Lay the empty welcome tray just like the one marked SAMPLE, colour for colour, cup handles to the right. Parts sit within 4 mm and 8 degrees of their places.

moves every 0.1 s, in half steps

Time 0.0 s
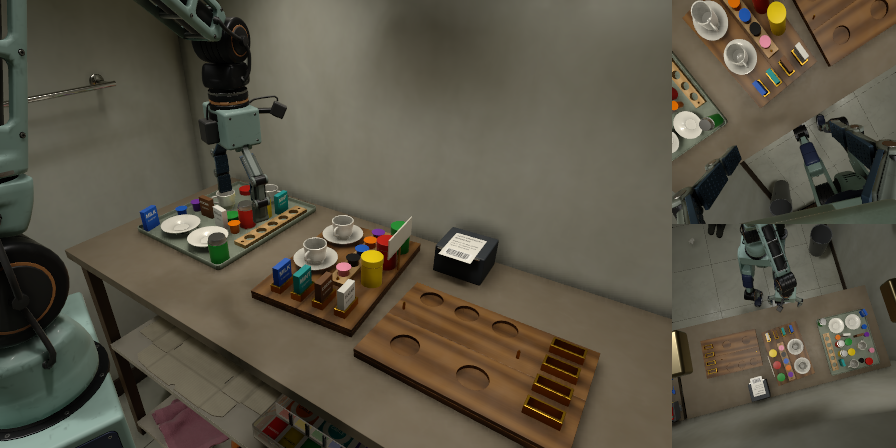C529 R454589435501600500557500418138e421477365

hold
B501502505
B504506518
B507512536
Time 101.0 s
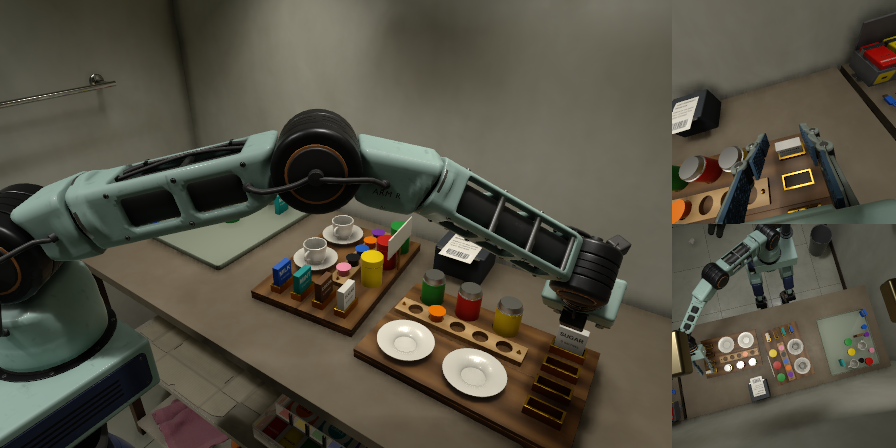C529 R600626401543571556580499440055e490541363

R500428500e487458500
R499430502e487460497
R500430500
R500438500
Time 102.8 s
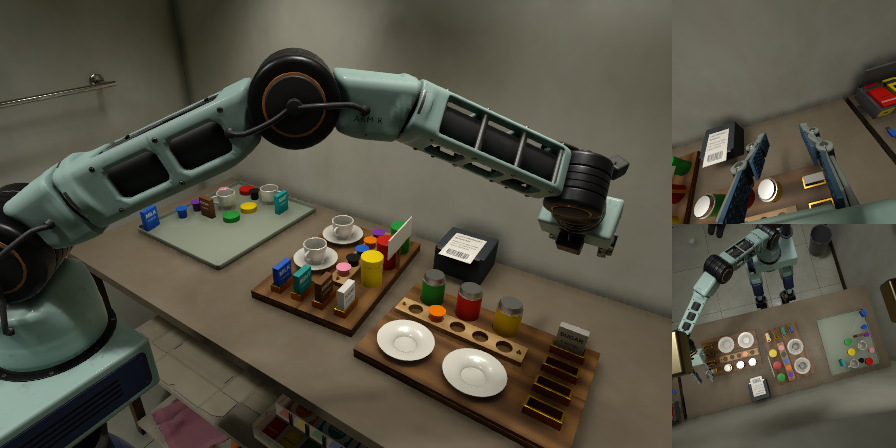C529 R601600418548564560578500437055e484525371

R493480603512510492500e484480551
R488480609514512493500e479478557
R479486610514516496500e472476562
R469494607511520499500e467474566
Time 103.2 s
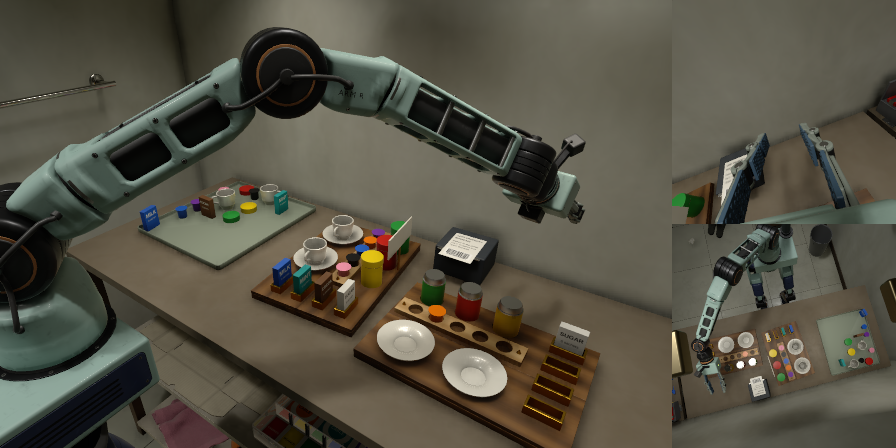C529 R598596442557555561572503431055e480521384

R457502599507522501500e461474566
R443512591505526504500e454470566
R428526578500528510500e448470566
R412538570496528515500e443472567
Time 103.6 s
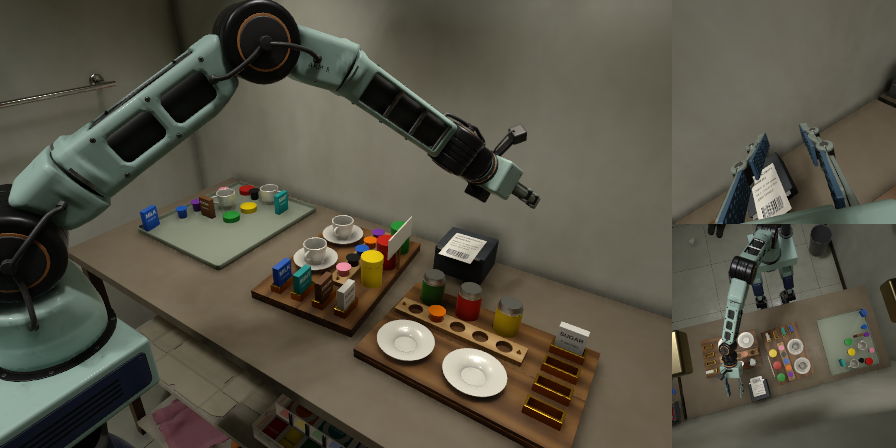C529 R587599461566555551558507419055e470515398

R395544564490526515500e436474569
R389540562481520510500
R390524570475510505500e430486566
R398506579470502501500e435492557
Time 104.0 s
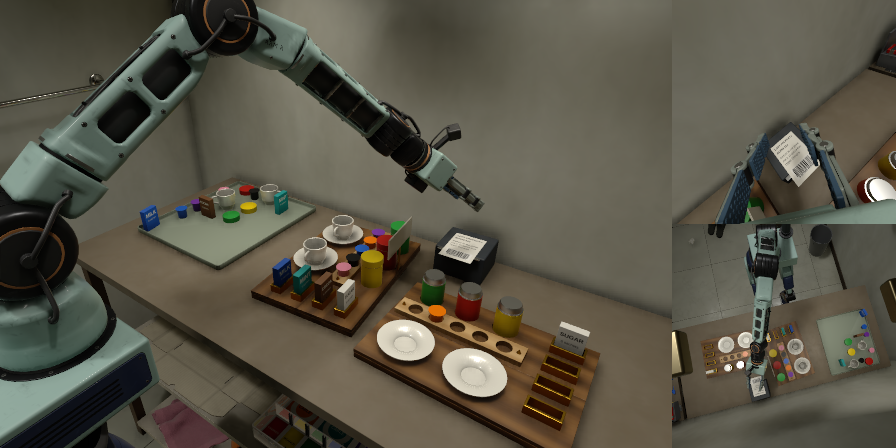C529 R567606474568564536545502411055e454510414

R397494584467496499500e431496555
R388490586470494499500e427500554
R365492591473494504500e420500550
R333498599478494511500e418502546
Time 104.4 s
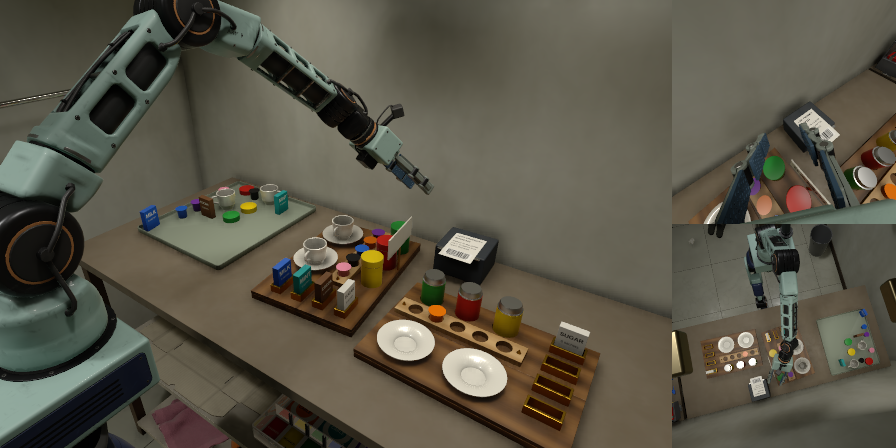C529 R539604495567572522548481414055e438510426

R293508607482494522500e417502541
R259516604485492531500e421504533
R225520595485490540500e420504528
R218518571486488543500e425504521
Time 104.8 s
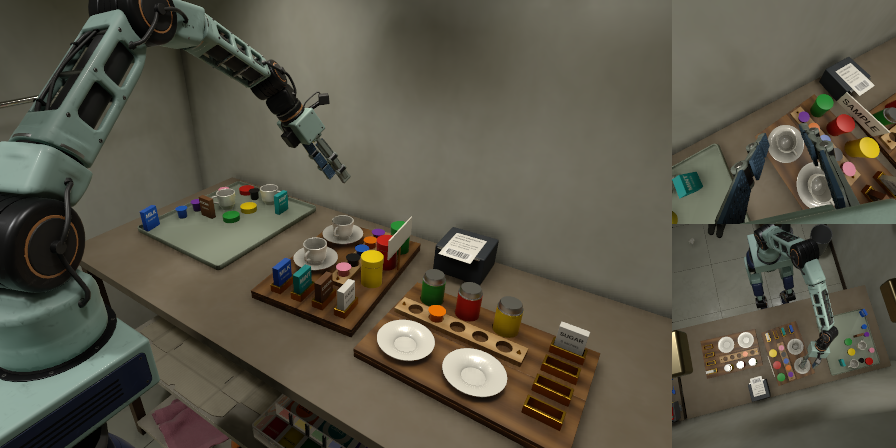C529 R489607517549586515557482420055e420510433

R219510548484484544500e430502515
R235502526483480543500e440502510
R261496508483480540500e448504506
R293490493482480534500e455504504
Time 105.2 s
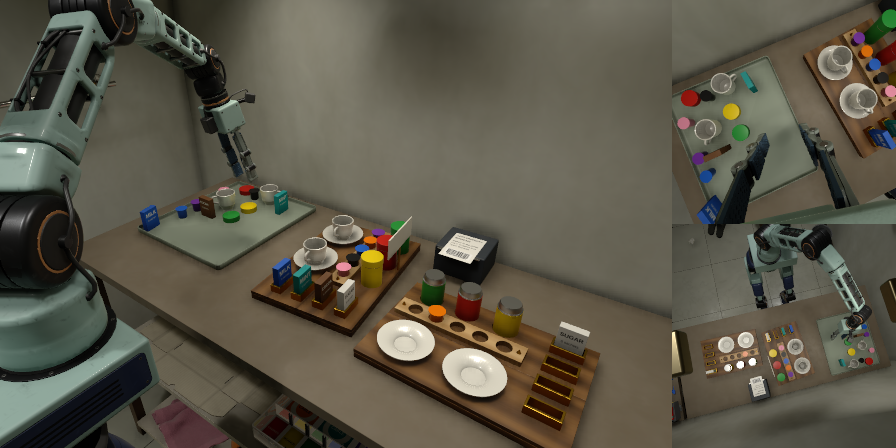C529 R431608524519598508571492430055e406510435

R331488485484482529500e465502502
R365488485488486524500e473502501
R406490485492490516500e483502502
R450494492495494512500e492502501
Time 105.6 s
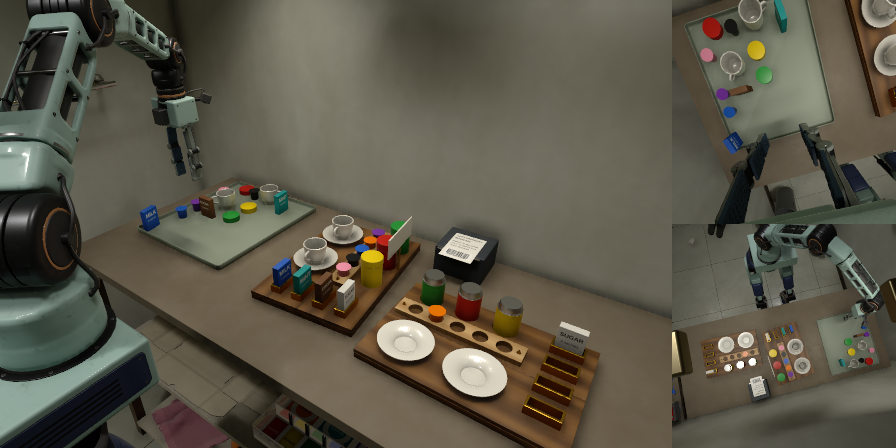C529 R402606521504600501579497439055e398510435

R480496496e499502502
Re503502503
hold
hold
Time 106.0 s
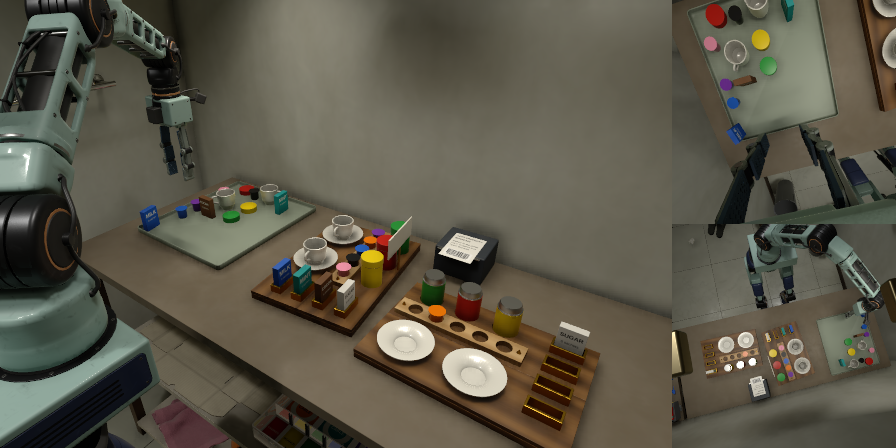C529 R398605520500600499580500440055e398510435

hold
hold
hold
R502500501
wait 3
R501494506503500497503
R500488516505500494500
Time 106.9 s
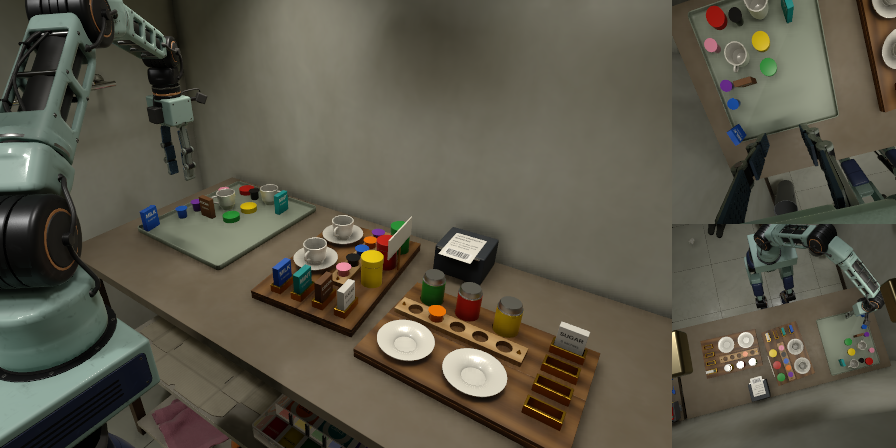C529 R398605520501600500580500440055e398510435

R500486534512500492500
R501488552519500487500
R499492567522500482500
R499494577528500479500
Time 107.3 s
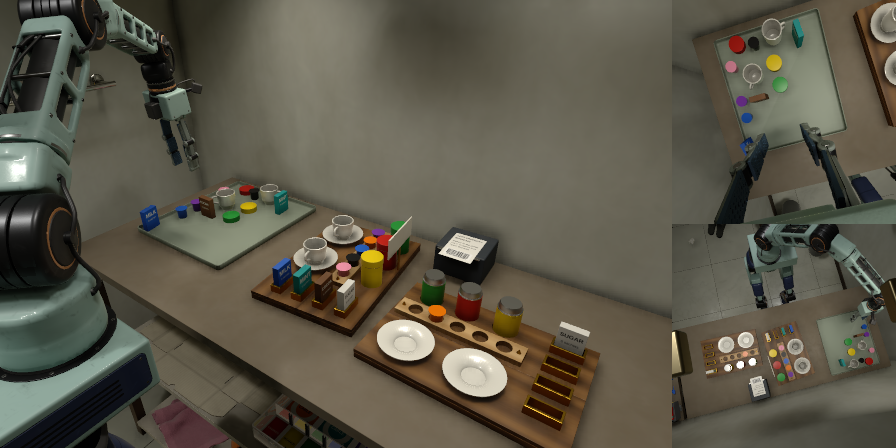C529 R398602531510599512580499440058e394513436

R501506581529500477500
R502518579529500477500
R500546572527500480500
R500572560524500483500
